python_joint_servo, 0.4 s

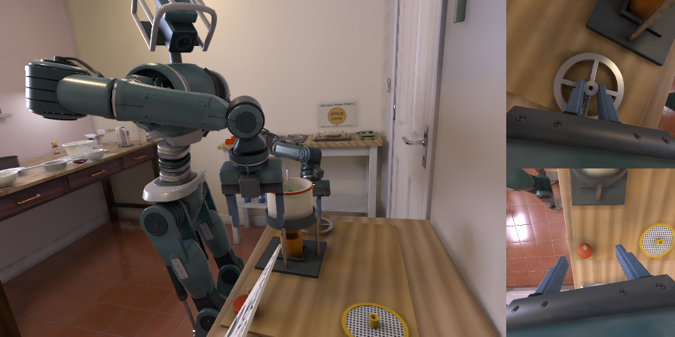R joints 19 96 -31 108 -78 75 -79, 345 -445 203, -1 18 -98, 100 3 0, 78. L joints 42 5 -62 73 55 -68 144, 455 -96 36, 2 -48 -88, -100 -4 -1, 21. Torso joints 474. Base. Camera 450 -964 454, -19 94 -27, 98 17 -9
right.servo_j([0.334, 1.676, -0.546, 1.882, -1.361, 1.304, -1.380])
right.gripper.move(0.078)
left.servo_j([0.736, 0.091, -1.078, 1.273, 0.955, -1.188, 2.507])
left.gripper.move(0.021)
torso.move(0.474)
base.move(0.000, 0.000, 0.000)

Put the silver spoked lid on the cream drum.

right.servo_j([0.334, 1.678, -0.547, 1.883, -1.360, 1.303, -1.380])
left.servo_j([0.807, 0.121, -1.068, 1.425, 0.995, -1.309, 2.609])
left.gripper.move(0.000)
